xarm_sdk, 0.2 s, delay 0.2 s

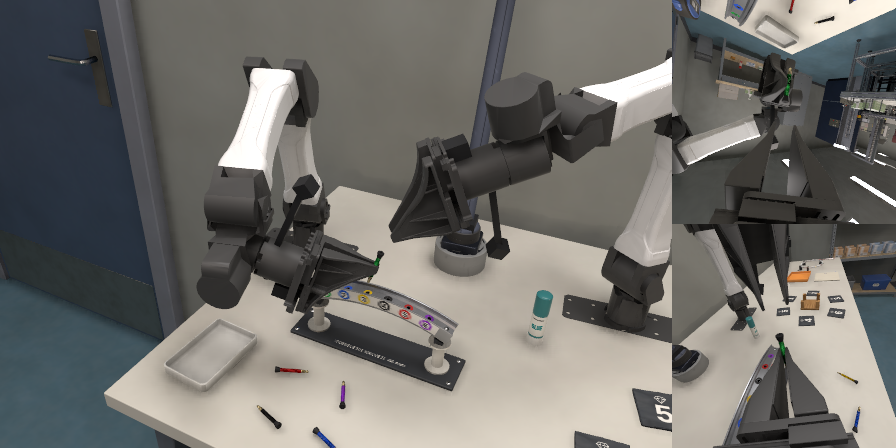R 361 -64 206, -21 93 -31, 97 23 6, 5. L 351 -30 264, 38 -85 -36, 92 40 1, 22. Camera 966 140 651, -79 -33 -51, -39 92 0
right.set_servo_cartesian([361.3, -63.8, 205.7, 168.5, -71.8, 114.5])
right.set_gripper_position(55)
left.set_servo_cartesian([351.0, -29.7, 263.5, 177.9, 68.6, 111.6])
left.set_gripper_position(253)

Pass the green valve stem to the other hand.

right.set_gripper_position(0)
left.set_servo_cartesian([352.2, -35.8, 258.4, 177.8, 68.5, 110.9])
